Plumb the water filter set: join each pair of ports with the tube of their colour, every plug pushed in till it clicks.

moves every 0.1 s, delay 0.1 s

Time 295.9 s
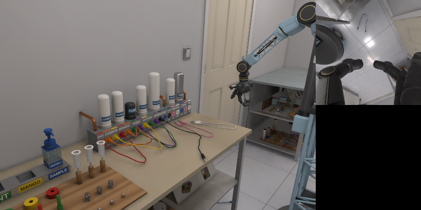C519 R650635660510599506491495599025t500474658i530623659m500523660r470624657e705489597

R500517500e500518499
R500522500e500522500
R500525500e500524501
R501527499e499525502
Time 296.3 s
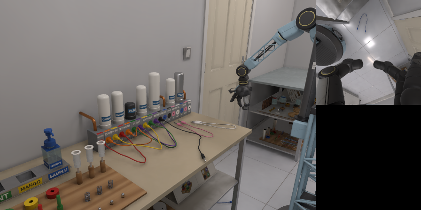C519 R650643660510599506491495599025t500474658i530623659m500523660r470624657e705496597

R501526499e499524502
R500523500e499522501
R500520500e500520500
R500519500e500520500
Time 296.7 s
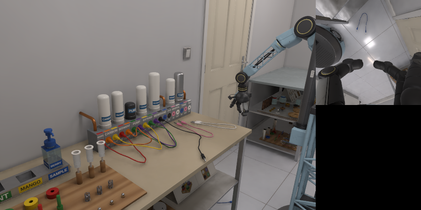C519 R650654660510599506491495599025t500474658i530623659m500523660r470624657e704506598

R500519500e500520499
R500521500e500521500
R500520499e500521500
R500520499e500520499
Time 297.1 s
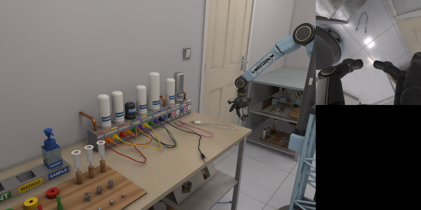C519 R650663660510599506491495599025t500474658i530623659m500523660r470624657e704515598

R500520500e500521500
R500521500e500521500
R501522500e500521500
R500520500e500521500
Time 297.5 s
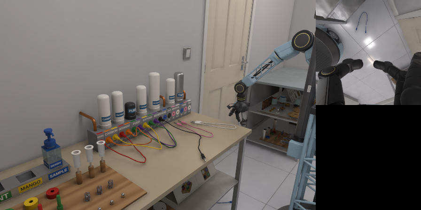C519 R650672660510599506491495599025t500474658i530623659m500523660r470624657e704524598

R500520500e500521500
R500519500e501520499
R500520499e501521499
R500522500e500522500
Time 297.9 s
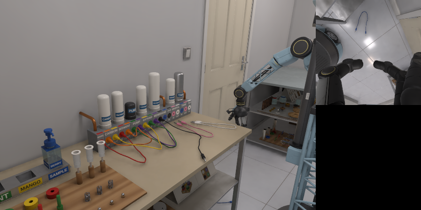C519 R650680660510599506491495599025t500474658i530623659m500523660r470624657e704533597

R501523500e500522501
R500521500e500521500
R500520500e500521499
R500521500e500522500
